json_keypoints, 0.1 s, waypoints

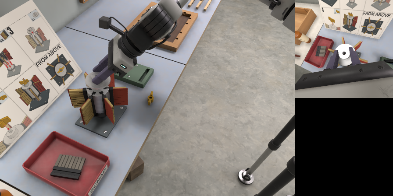R 736 368 191, 56 41 -72, 60 -80 1, 33. Camera 373 729 654, 32 -59 -74, -85 -52 4
{"arm": {"points": [668.6, 318.7, 277.4, 719.8, 389.3, 190.7, 751.6, 346.6, 191.1]}}

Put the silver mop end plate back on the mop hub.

{"arm": {"points": [672.5, 320.1, 273.5, 726.5, 387.3, 187.3, 752.5, 352.6, 187.5]}}
